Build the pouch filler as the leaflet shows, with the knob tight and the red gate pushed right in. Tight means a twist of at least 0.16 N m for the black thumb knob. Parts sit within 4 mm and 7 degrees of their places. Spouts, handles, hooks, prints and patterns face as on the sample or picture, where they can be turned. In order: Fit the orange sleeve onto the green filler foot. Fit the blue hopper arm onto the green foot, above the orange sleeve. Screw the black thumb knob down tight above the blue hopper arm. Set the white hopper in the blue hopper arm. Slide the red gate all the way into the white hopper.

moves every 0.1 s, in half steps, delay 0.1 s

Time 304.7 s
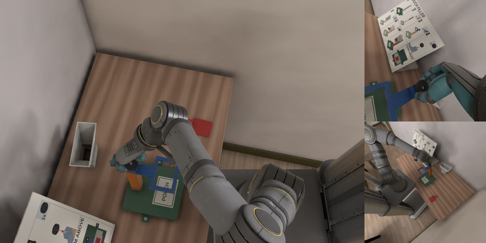C566 R475730323500600500405500468027t511518604i519556605m504558605e531655269

R498500505500526500500t508525492m500490496
R498500505500534500500
R498500504500536500500e507524459
R498498505500526500500
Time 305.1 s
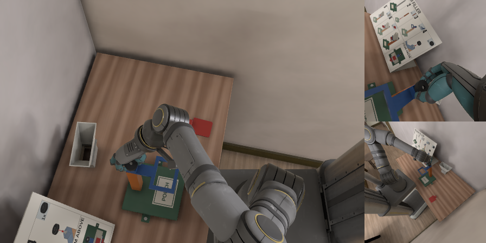C566 R475731323500600500402500478026t512518604i519556605m504558605e532656267

R499498506500516500500
Rt509525492
hold
hold
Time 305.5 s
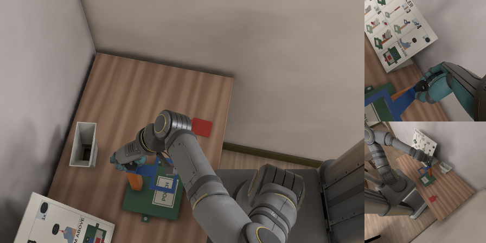C566 R475730323500600500401500489026t511518604i519555605m504559605e533659263

Rt505513498i498493498m500494499
Rt499500500i499500500m501500500
Rt500499500i500501500m500501500
Rt500499500i500501500m500502500
R498500504t501499500i500501500m500502500
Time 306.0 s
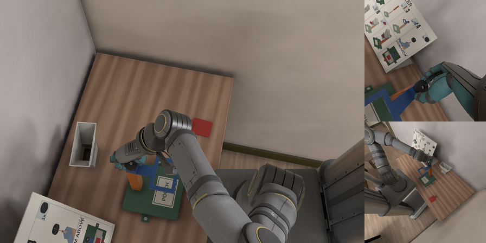C566 R474730323500600500401500490030t510516605i519558606m504560606e533659263

Rt500498500i500502500m500503500
Rt501493499i499510499m500508499
Rt501489500i499517499m500512500
Rt502486500i499518499m500516500
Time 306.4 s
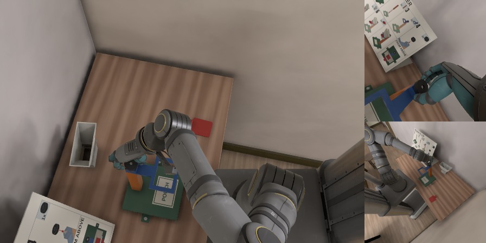C566 R474730324500600500401500490041t511512604i519564606m504566605e532659263

Rt501486500i499515500m500515500
Rt501491500m500509499
hold
hold
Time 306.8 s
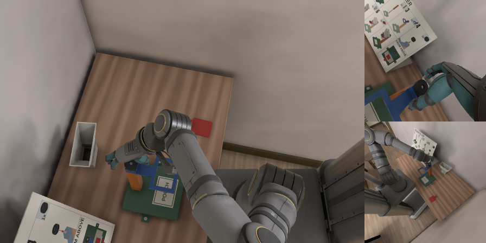C566 R474730323500600500401500490073t513496604i518582605m504582605e532659263

hold
R499494502
R499482502
R490472507500502500500
R476464515
R451470531500504500500
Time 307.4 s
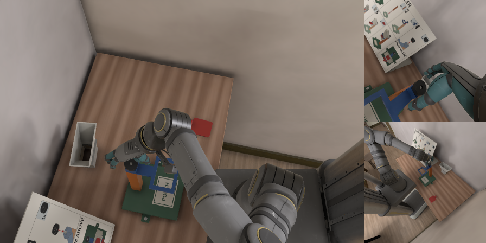C566 R474728324500600500401500490073t513496605i518582605m504582605e533659262

R421482548500506500500
R400500561500510500500e426506561
R388518568500510500500e411522565
R386536567500510500500e405538565
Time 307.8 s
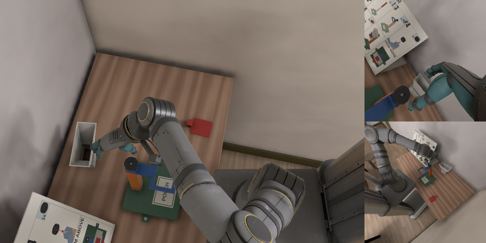C566 R464725330501600500400501493073t513496605i518582605m504582605e526658269

R389554566499510502500e408550564
R400574561499512502500e414560560
R412592555501512503500e422568553
R430604543501510503500e435568543
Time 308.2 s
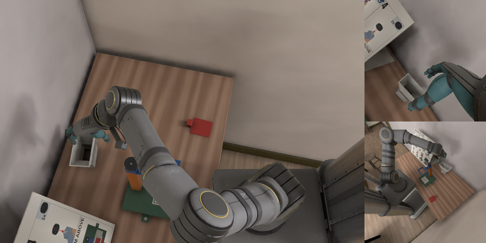C566 R446732341501600500400501499073t513496605i518582605m504582605e511665279

R451610531501510503500e448564534
R469600519499508502500e462554522
R485578509500506500500
R494550504
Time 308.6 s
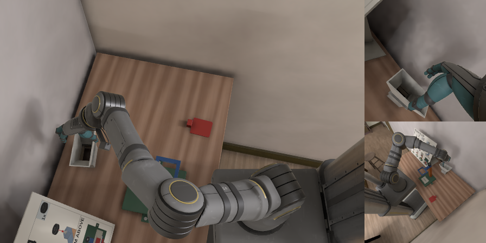C566 R437749346500600500400500504073t513496605i518582605m504582605e501676286

hold
R501510503
hold
hold
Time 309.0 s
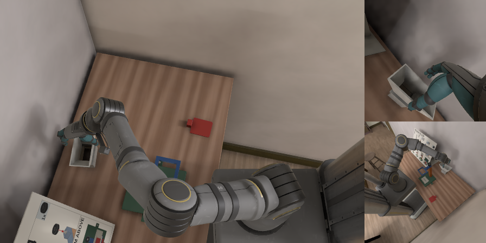C566 R436755347501600500400501506073t513496605i518582605m504582605e500679287

hold
R500510500499502502500
R500520500
R500528500
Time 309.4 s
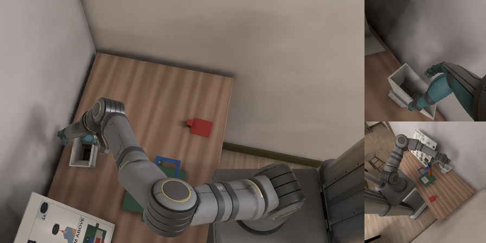C566 R436756347500600500400500506073t513496605i518582605m504582605e499679287

R502530501
R502520501502500501500
R500512500
hold
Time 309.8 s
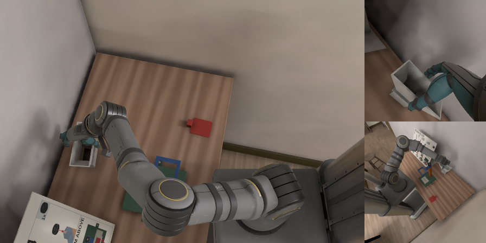C566 R436760347500600500400500507073t513496605i518582605m504582605e499681287

hold
hold
R500504500t500503500i500497500m500497500
R500506500t500505500i500495500m500494500
hold
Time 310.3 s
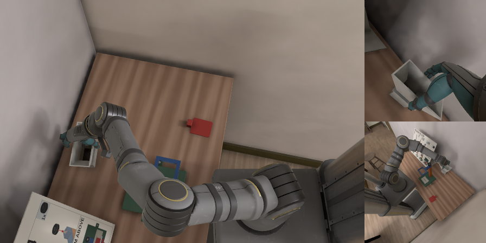C566 R436761347500600500400500506070t513498605i518581605m504581605e499681287

Rt500504500i500496500m500495501
Rt500504500i500495500m500495500
Rt500504500m500495500
Rt500504500i500495500m500495500
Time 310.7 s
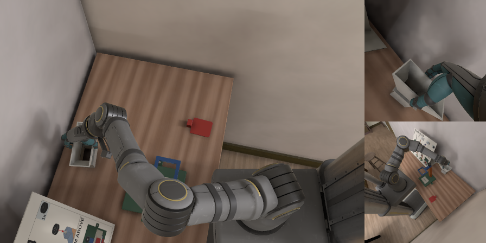C566 R436761347500600500400500506058t513503605i518575605m504574605e498681287

Rt500504500i500495500m500495500
Rt500501500i500495500m500495500
Rt500499500i500495500m499500500
Rt500506500i500497500m500499500
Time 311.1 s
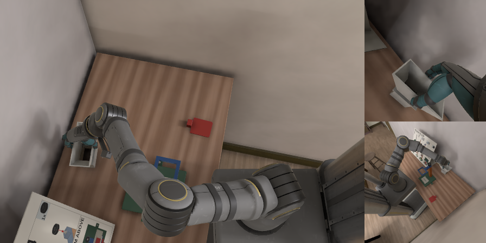C566 R436761347500600500400499506053t513504604i518570605m504570605e498681287

Rt500514500i500495500m500497500
Rt501520499i500492499m500495499
Ri500491499m500494499
Ri500489499m500493499
hold
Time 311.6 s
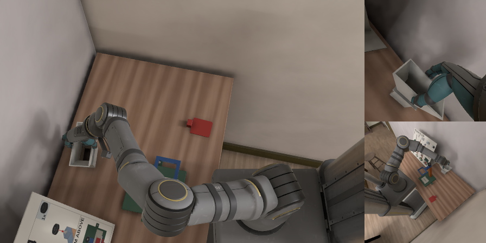C566 R436761347500600500400499506051t513507605i518570605m503570605e498681287

hold
R501488503
R501474503500496500500
R501458503498486499500
R502450501498472499500
R505442504497462497500e503484528
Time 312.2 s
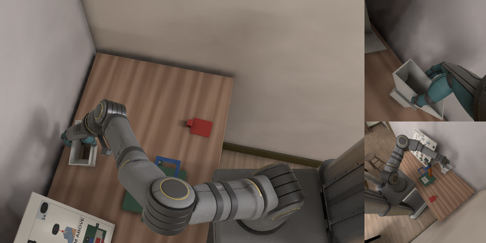C566 R436757347500600500400500502050t513507605i518570605m503570605e499680287

R510436507497454497500e502484534
R515434511497452497500e501486538
R519434511499450497500
R522436514499450497500
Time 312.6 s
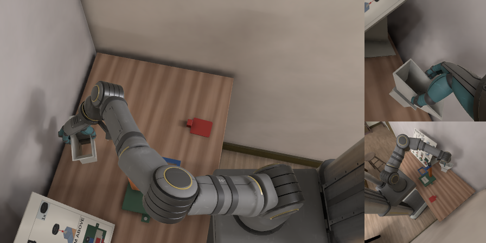C566 R438747348502600499403501477050t513507605i518569605m504570605e499677292

R525438513500450496500
R528440515498450495500
R533442515498450495500
R535446516500450496500
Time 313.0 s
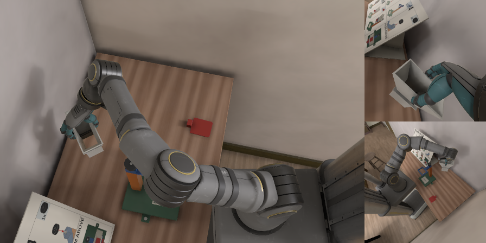C566 R442737350504600499413503451050t513507605i518569605m504570605e500674299

R537446515500450496500
R539448515500450496500e506498536
R544450515500450496500e505500533
R546452514500450496500e508496532
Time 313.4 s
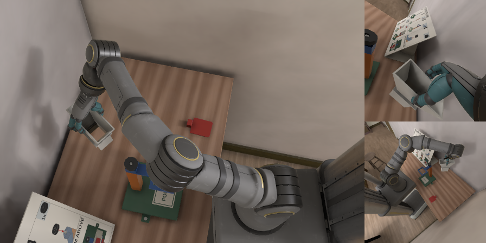C566 R448729352506600501430505428050t513507605i518569605m504570605e501673306

R548454511500450496500e516482533
R551456510500450496500e525472533
R551458508502450496500e530466531
R552458506502450496500e532464525
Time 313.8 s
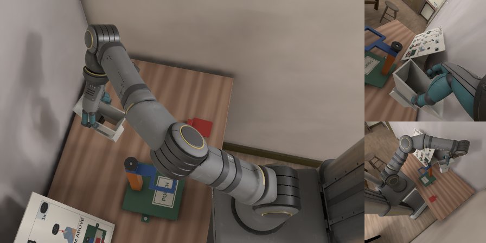C566 R456722354508600503453507412050t513507605i518570605m504570605e503671311

R554460502502450496500e534464522
R555462499502450496500e535462516
R557464495502450496500e537460510
R559464491503450497500e540458503
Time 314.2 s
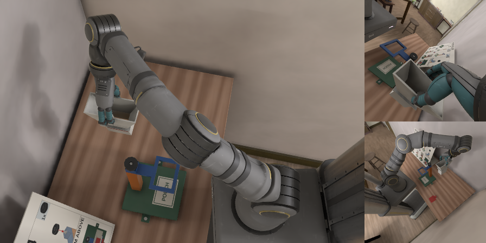C566 R465716355508599507480508402050t513507605i518569605m504570605e509665315

R558466489503450497500e543458497
R558470484503450497500e542460490
R556472479503450497500e544460485
R556474473503450497500e547458479
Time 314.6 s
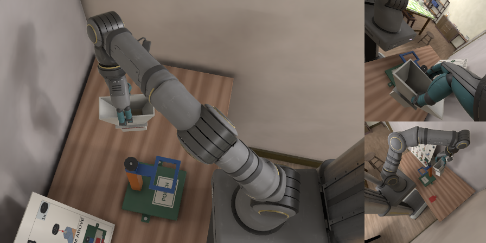C566 R474710353507599511509510401050t513507605i518569605m504570605e516658315

R556476468503450497500e548460476
R553478465503450497500
R550482461503450497500
R548484456503450499500
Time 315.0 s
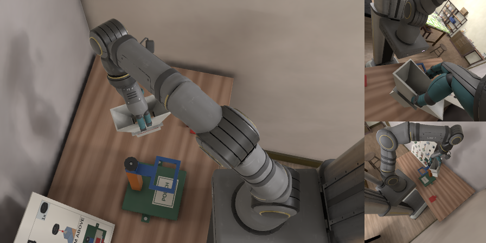C566 R483707348504599515536512408050t513507605i518570605m504570605e524651311

R545486452503452499500
R543488449503450499500
R540490446503450499500
R536492444504450500500
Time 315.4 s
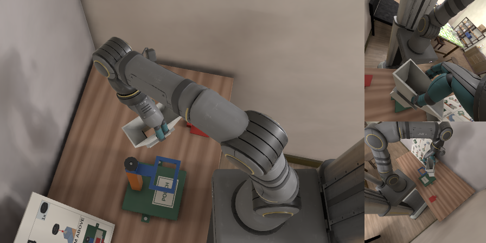C566 R490705341500599517558513419050t513507605i518569605m504570605e533645306

R533494440504450500500
R529496441504450500500
R525498439503450499500
R522500437503452499500
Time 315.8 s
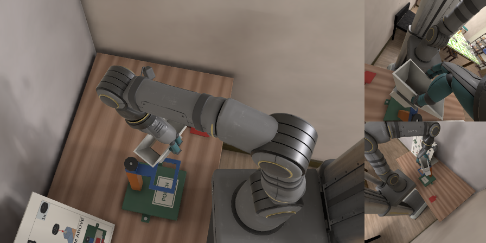C566 R496704330495598519580515442050t513507605i518570605m504570605e545642304

R520502437502452501500
R516504439504454502500
R514506445504456502500
R509508460502466501500
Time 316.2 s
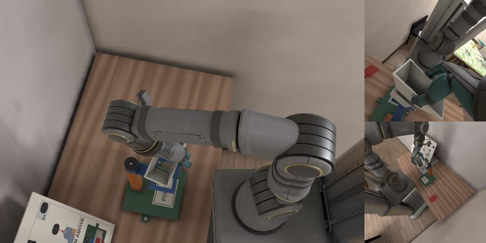C566 R499705320489598519593517466050t513507605i518570605m504570605e553641303

R506508472500476500500
hold
hold
R498500499
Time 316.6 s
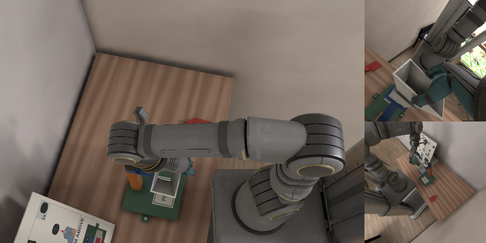C566 R500706315486597518596517479050t513507605i518570605m504570605e556640304

hold
hold
hold
Re501500512
hold
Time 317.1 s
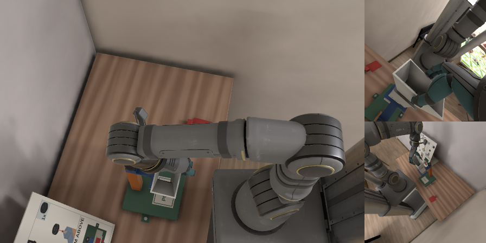C566 R500706315486598517596517479050t513507605i518570605m504570605e556640304

Re503502523
hold
Re504502530
Re502504534
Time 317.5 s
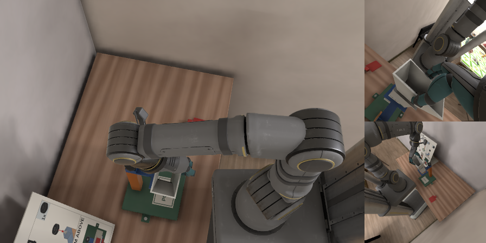C566 R500706315486598517596517479050t513507605i518570605m504570605e556641306

Re503504543
Re500508548
Re500512559
Re498518569
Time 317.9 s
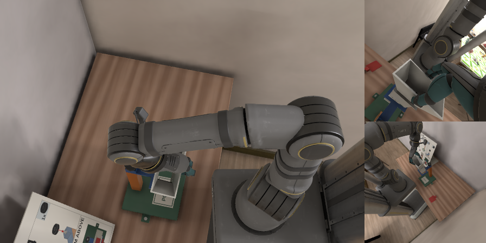C566 R500706315486598517596517479050t513507605i518570605m504570605e557641312

Re494524583
Re488532591
Re485538587
R497504501500498500500
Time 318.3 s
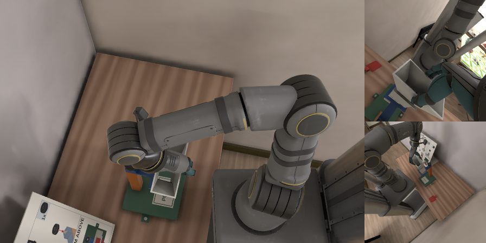C566 R500706315486598517596517479050t513507605i518570605m504570605e556645325

R497508501
R497512503
R498512504498498499500
R498512504
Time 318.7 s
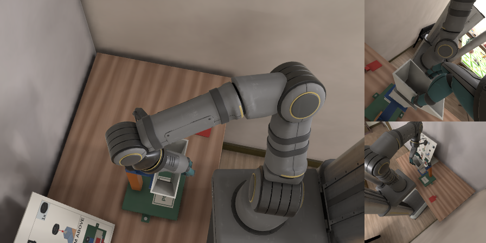C566 R500707316486598517596517480050t513507605i518570605m504570605e554648332

R500512500
R502508495
R503506493499500497500
R495504502491500491500
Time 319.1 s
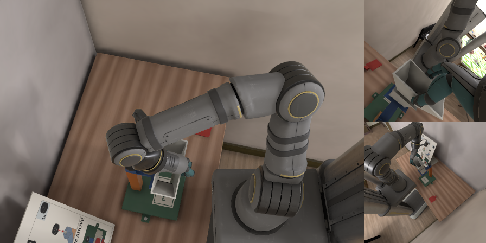C566 R500709316486598516597517481050t513507605i518570605m504570605e554649332

R484506517483500484500
R474506528474500480500
R473510532474500480500
R479516528481500485500
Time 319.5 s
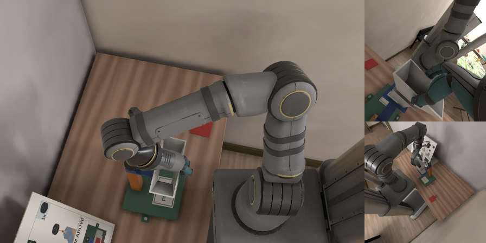C566 R498710317493599509598508480050t513507605i518569605m504570605e550650333

R485526519489498491500
R493536510
R497546503
R500550500500500500500
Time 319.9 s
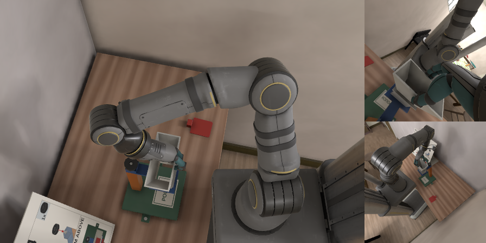C566 R496714320500600500598500480050t513507605i518569605m504570605e544654338

R500548500
R500538500
R498528499
hold
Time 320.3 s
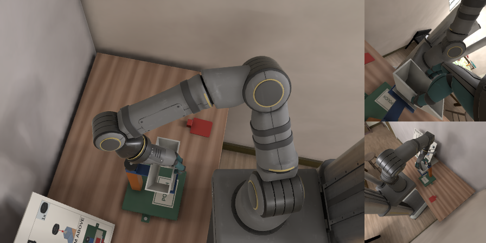C566 R496722320501600500598499480050t513507605i518569605m504570605e542656340

R500506500
hold
hold
hold
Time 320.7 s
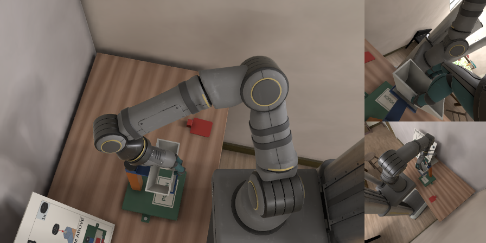C566 R496724320500600500598500480050t513507605i518569605m504570605e542656341

Rt502515499i499490499
Rt501507500i499496500m500497500
Rt500499500i500501500m500501500
hold
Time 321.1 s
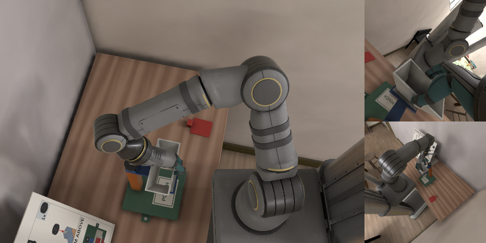C566 R496724320500600500598500480051t514506605i518570606m503570606e542656341

Rt499498500i501501500m500502500
Rt500498500i500502500m500502500
Rt500496500i500504500m500504500
Ri500506500m500506500
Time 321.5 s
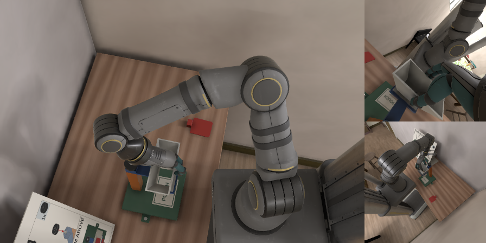C566 R496724320500600500598500480056t513504605i518572606m503573606e542656341

Rt499498500
hold
hold
R498492499
R497478501
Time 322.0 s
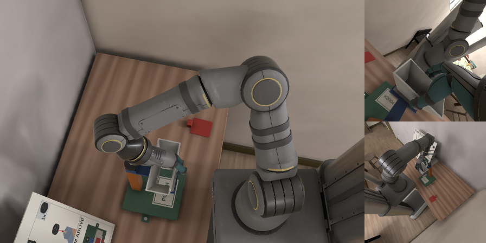C566 R496724320500600500598500480064t513501605i518577606m503578606e542656341

R500462504500504500500
R503450512501508498500
R511454534501520498500
R518466558503532499500
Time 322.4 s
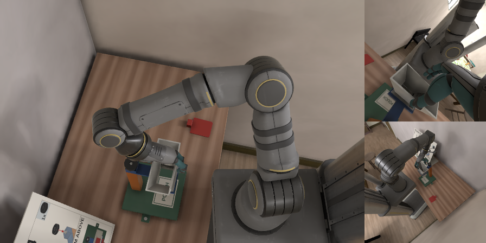C566 R496718321501600500597499477064t513501605i518578606m503578606e543655340

R528486580503542499500e545492503
R530502595505546498500e545496507
R533516598503548497500e538502513
R533526598503550497500
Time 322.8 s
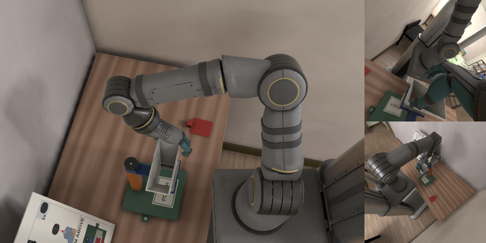C566 R500716332501600501591499459064t513501605i518578606m503578606e550654340

R531536597503550497500
R531546593505550498500
R529554587505550498500
R526562584506550496500
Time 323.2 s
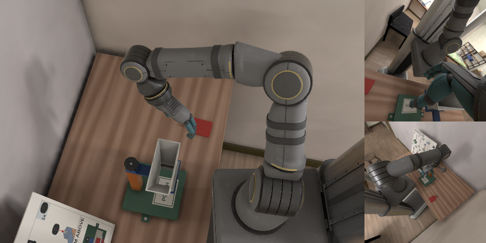C566 R506722350503600502574499432064t513501605i518578606m503578606e555656344

R525568577504550495500
R522576573504550495500e509538535
R521582566503550497500e507540534
R519588559503550497500e507544534
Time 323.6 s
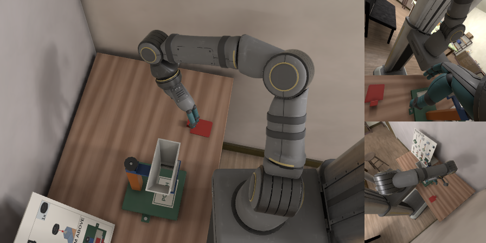C566 R510733362506600503551499414064t513501605i518578606m503578606e558662350

R516592551502550496500e506548536
R514594546502550496500
R511598540502550495500
R509602533502550495500
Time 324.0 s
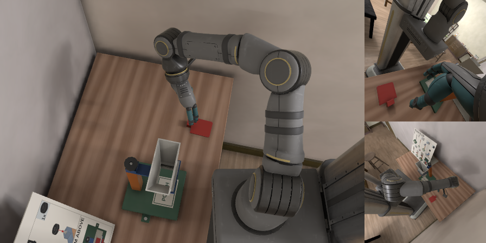C566 R513748371509600501525499403064t513501605i518578606m503578606e559670356

R506604527502550495500e518568534
R504604520502550496500
R502600514502548496500
R502592510502544496500
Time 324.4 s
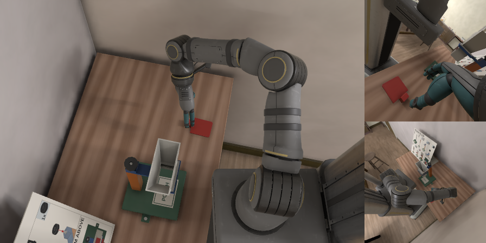C566 R514766375512599499497500400064t513501605i518578606m503578606e561680361

R501576507501536498500
R501558503501528498500
R500538500
hold
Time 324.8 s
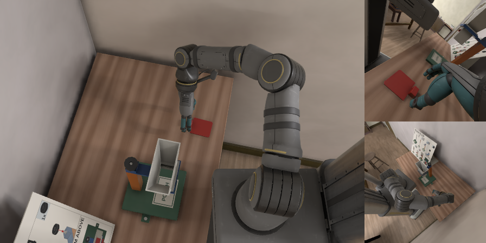C566 R515778376514599497476500403064t513501605i518578606m503578606e563689364

R498506499500504500500
hold
hold
hold
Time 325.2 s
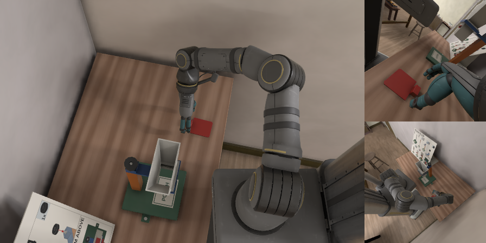C566 R515780376514599496474500403064t513501605i518578606m503578606e563690364

hold
R500514500502498501500t500503500i500497500m500497500
R500526500t500504500i500496500m500495500
R500538500i500496500
R498540499t500504500i500496500m500495500
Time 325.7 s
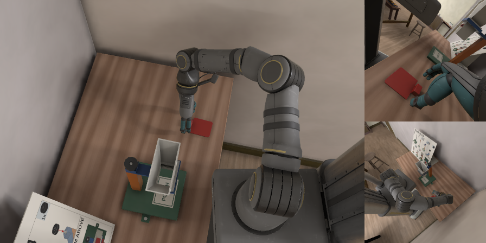C566 R515782376513599497475500403058t513503605i518575606m503575606e563691365

R498530499t500504500i500496500m500495500
Rt500504500i500496500m500495500
Rt500504500i500496500m500495500
Rt500504500i500495500m500494500
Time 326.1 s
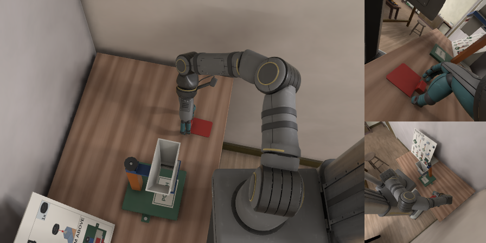C566 R515787376513599497475500403049t513508605i518570605m503569606e562695365

Rt500504500i500495500m500494500
Rt500504500i500495500m500494500
Rt500504500i500495500m500494500
Rt500504500i500494500m500494500
